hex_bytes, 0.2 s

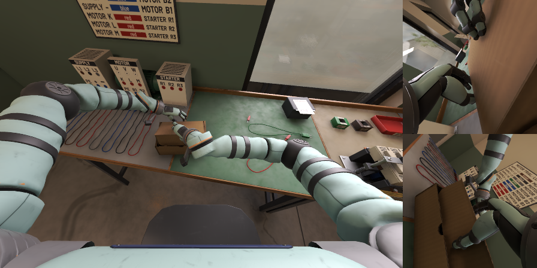R -86 470 341, -7 90 42, -68 -36 64, 73, tips 12 -3 105, 17 84 105, 3 82 105. L -107 518 464, 28 95 14, -96 29 -4, 20, tips 13 -23 105, 18 -55 105, 3 -56 105. Base. Head 0 50. Camera 1435, 0 80 59, 100 0 0

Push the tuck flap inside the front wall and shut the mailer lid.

80A7F57F07EC8907DD48082B83880C7F47FA7FB7FF7E480079689876E7F17CB771BF4800800800800800800800800800800800800800800
